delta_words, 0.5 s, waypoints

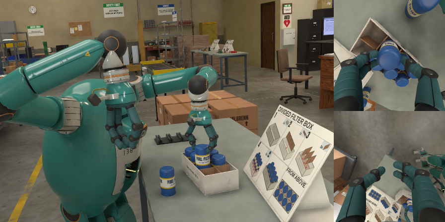R -113 255 794, 8 99 -10, -72 13 69, 17, tips 0 -18 145, 12 16 146, -12 16 146. L 101 429 1210, 1 100 0, -81 1 58, 47, tips 0 32 145, 12 -31 146, -12 -31 146. Base. Camera 576, -2 23 97, 100 7 0

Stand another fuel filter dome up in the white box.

R right 0 tipaway 0 open 1t500500500i500500500 L down 51 tipaway 0 close 15t500487497i500510498m500510498 B500500500
